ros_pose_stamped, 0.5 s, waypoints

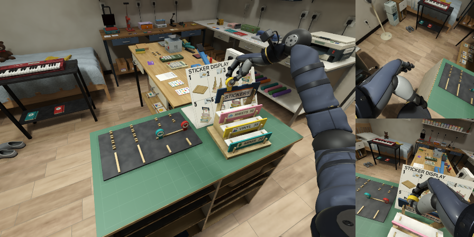R 590 -421 278, 6 45 -89, 100 0 6, 6, tips 17 38 123, 23 60 125, 7 59 125, -10 43 56, -22 42 51. L 372 336 361, 25 -59 -77, -59 -72 36, 96, tips 15 12 123, 21 -106 124, 4 -106 125, -13 -107 122, -28 -104 102. Base. Head -20 41. Camera 125 -25 573, 71 -26 -66, -34 -94 0
right_pose: {position: {x: 0.5902, y: -0.4207, z: 0.2776}, orientation: {x: -0.683, y: -0.692, z: -0.186, w: 0.141}}
right_gripper: {position: 0.0058}
right_thumb: {thumb_x: 0.0171, thumb_y: 0.0383, thumb_z: 0.1232}
right_index: {index_x: 0.0229, index_y: 0.0596, index_z: 0.1246}
right_middle: {middle_x: 0.0072, middle_y: 0.0585, middle_z: 0.1245}
right_ring: {ring_x: -0.0100, ring_y: 0.0426, ring_z: 0.0559}
right_little: {little_x: -0.0218, little_y: 0.0417, little_z: 0.0509}
left_pose: {position: {x: 0.3722, y: 0.3356, z: 0.3610}, orientation: {x: 0.904, y: -0.264, z: 0.212, w: 0.262}}
left_gripper: {position: 0.0960}
left_thumb: {thumb_x: 0.0150, thumb_y: 0.0120, thumb_z: 0.1231}
left_index: {index_x: 0.0211, index_y: -0.1057, index_z: 0.1242}
left_middle: {middle_x: 0.0040, middle_y: -0.1062, middle_z: 0.1253}
left_ring: {ring_x: -0.0126, ring_y: -0.1069, ring_z: 0.1215}
left_little: {little_x: -0.0282, little_y: -0.1044, little_z: 0.1022}
base: {forward: 0.0000, left: 0.0000, turn_left: 0.000}
head: {pan: -0.345, tilt: 0.720}

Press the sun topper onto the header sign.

right_pose: {position: {x: 0.5919, y: -0.4221, z: 0.2830}, orientation: {x: -0.685, y: -0.691, z: -0.174, w: 0.150}}
right_gripper: {position: 0.0000}
right_thumb: {thumb_x: 0.0210, thumb_y: 0.0732, thumb_z: 0.1038}
right_index: {index_x: 0.0208, index_y: 0.0402, index_z: 0.1167}
right_middle: {middle_x: 0.0047, middle_y: 0.0385, middle_z: 0.1140}
right_ring: {ring_x: -0.0105, ring_y: 0.0421, ring_z: 0.0565}
right_little: {little_x: -0.0211, little_y: 0.0408, little_z: 0.0515}
left_pose: {position: {x: 0.3755, y: 0.3332, z: 0.3612}, orientation: {x: 0.904, y: -0.264, z: 0.211, w: 0.261}}
